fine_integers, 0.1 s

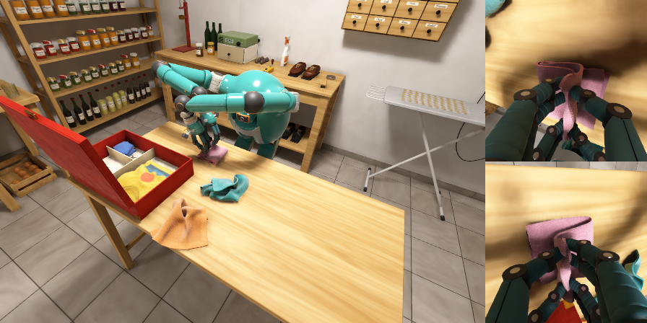R 432 -14 62, 8 37 -92, -2 93 37, 0, tips 0 -12 145, 12 5 148, -12 6 147. L 509 -11 60, -8 37 -92, -4 -93 -37, 2, tips 0 13 145, 12 -5 149, -12 -5 148. Base. Camera 1201 568 714, -69 -37 -63, -50 86 5
43168,-1355,6191,11,30016,5810,0,0,-1164,14500,1152,490,14774,-1151,601,14743,50862,-1069,6036,-27562,272,1244,174,0,1349,14492,1151,-535,14876,-1152,-535,14754,0,0,0

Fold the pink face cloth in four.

43163,-848,6501,2,30116,5425,0,0,1591,12934,1152,-1846,13471,-1152,-1673,13461,50896,-591,6661,-27764,212,1216,0,0,-1405,13010,1152,2052,13394,-1151,1658,13506,-12,5,1
